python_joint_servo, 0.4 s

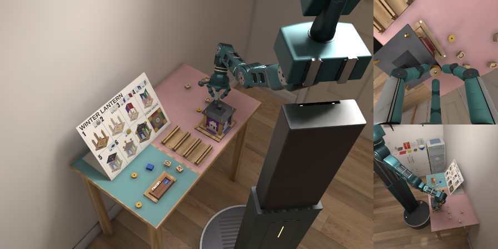R joints -14 40 41 22 -113 34, 502 143 145, 2 1 -100, 95 -31 2, 32, tips 0 -25 153, 21 12 152, -22 12 153. Torso joints 840. Base. Camera -717 431 1469, 62 -7 -78, -10 -99 1
arm.servo_j([-0.242, 0.695, 0.711, 0.381, -1.973, 0.596])
arm.gripper.move(0.032)
arm.move_thumb(0.000, -0.025, 0.153)
arm.move_index(0.021, 0.012, 0.152)
arm.move_middle(-0.022, 0.012, 0.153)
torso.move(0.840)
base.move(0.000, 0.000, 0.000)

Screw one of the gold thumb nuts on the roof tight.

arm.servo_j([-0.373, 0.767, 0.568, -0.194, -1.987, -0.293])
arm.gripper.move(0.033)
arm.move_index(0.022, 0.012, 0.153)
arm.move_middle(-0.021, 0.012, 0.152)
